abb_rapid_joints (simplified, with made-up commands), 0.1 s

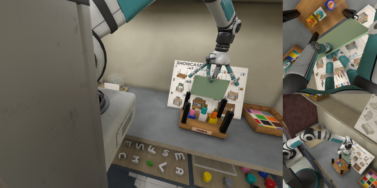R joints 38 47 68 1 64 -34, 595 -407 251, 1 0 -100, 100 -8 1, 1, tips 0 -8 146, 112 -36 130, 6 7 147, -6 7 146, -108 -35 134. Torso joints 824. Base. Camera -141 -190 486, 87 19 -46, 24 -97 6
MoveAbsJ [37.6,47.3,68.1,0.7,64.1,-33.6], v10, fine, tool0;
g_MoveTo 1.0;
Set_thumb [0.0,-7.6,145.8];
Set_index [111.8,-36.1,129.8];
Set_middle [5.6,6.9,146.8];
Set_ring [-5.8,6.9,146.1];
Set_little [-108.1,-35.3,133.5];
Set_torso [824.0];
Set_base [0.0,0.0,0.0];

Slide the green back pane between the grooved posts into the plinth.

MoveAbsJ [37.4,47.7,68.3,0.2,63.6,-33.1], v20, fine, tool0;
g_MoveTo 14.5;
Set_thumb [0.0,16.3,127.8];
Set_index [112.1,-36.1,129.5];
Set_middle [-8.9,-12.8,129.0];
Set_ring [7.2,-11.1,130.2];
Set_little [-109.1,-35.7,132.9];
Set_base [0.0,0.2,0.0];
